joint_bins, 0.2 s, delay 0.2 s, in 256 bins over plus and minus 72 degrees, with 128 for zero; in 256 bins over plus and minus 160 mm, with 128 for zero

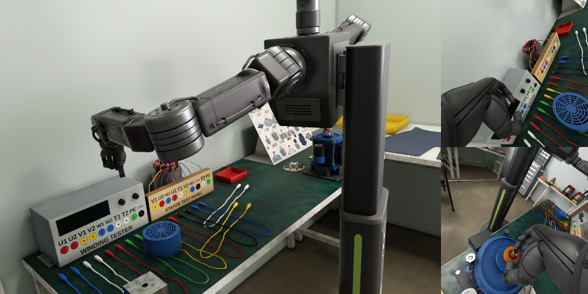R joints 38 113 -94 99 135 -63 -129, 114 -529 200, -20 -11 -97, -3 99 -11, 15, tips 14 19 91, 14 57 92, 5 37 57, -8 35 51, -18 33 45. L joints 45 72 -52 102 88 -52 -19, 504 321 267, 0 0 -100, -76 66 0, 10, tips 14 -23 90, 15 -56 92, 6 -36 63, -9 -34 55, -18 -33 50. Torso joints 815. Base. Camera -230 1015 627, 48 -83 -29, -88 -48 -8

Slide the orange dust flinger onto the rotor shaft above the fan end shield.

128 126 127 127 128 129 127 38 128 128 128 128 128 128 128 128 128 128 128 128 128 128 128 128 128 128 128 128 128 128 33 128 128 128 128 128 128 128 128 128 128 128 128 128 128 128 128 128 128 128
